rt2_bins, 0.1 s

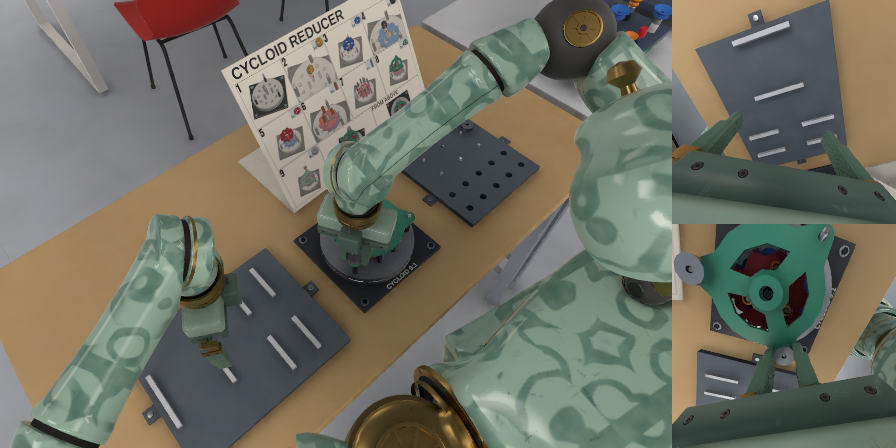R 393 108 89, 0 1 -100, -73 -68 0, 25. L 377 347 116, 1 0 -100, 96 -29 1, 110. Base. Camera 66 308 754, 50 -25 -83, -48 -88 -2

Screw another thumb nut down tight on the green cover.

0 128 128 128 127 128 96 207 128 128 128 128 128 128 1 128 128 128
